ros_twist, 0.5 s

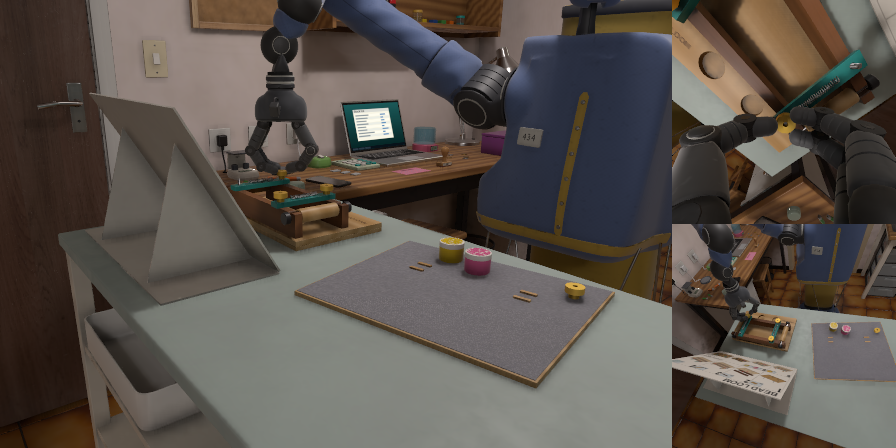R 632 -359 90, 0 0 -100, 67 -74 0, 13, tips 0 -19 158, 15 16 160, -15 18 161. Base. Camera 1281 591 319, -62 -73 -29, -76 64 0

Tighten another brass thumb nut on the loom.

twist: {linear: {x: 0.003, y: 0.000, z: 0.000}, angular: {x: 0.00, y: 0.00, z: -1.23}}
gripper: {position: 0.000}
thumb: {thumb_x: 0.000, thumb_y: 0.002, thumb_z: 0.000}
index: {index_x: 0.000, index_y: -0.001, index_z: 0.001}
middle: {middle_x: 0.000, middle_y: -0.001, middle_z: 0.001}
cmd_vel: {linear: {x: 0.000, y: 0.000}, angular: {z: 0.000}}
